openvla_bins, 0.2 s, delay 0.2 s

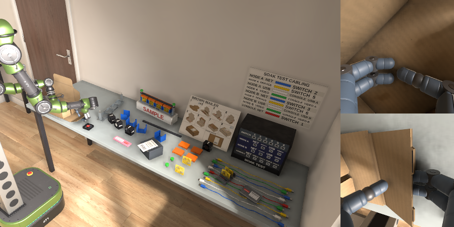R -704 36 1956, -36 70 62, 82 55 -15, 30, tips 0 -22 129, 12 25 131, -12 25 130. L -924 -35 2060, 11 72 69, 27 64 -72, 3, tips 0 8 124, 12 -12 130, -12 -11 126. Base. Camera 1143, 7 -84 -54

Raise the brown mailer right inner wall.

125 125 127 128 128 127 25 128 130 128 128 126 128 128 128 128 128 128 128 128 128 128 22 128 129 128 128 127 128 128 128 128 128 128 128
